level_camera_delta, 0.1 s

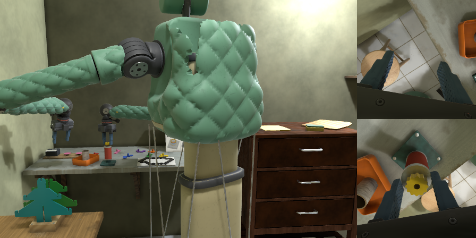R -454 413 1754, 0 100 0, 90 0 -44, 42. L -671 351 1559, -22 96 19, 64 0 77, 66. Base. Camera 553, 0 15 99, 100 0 0

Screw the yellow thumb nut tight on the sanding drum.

R500499499500479500500 L500500500 B500500500
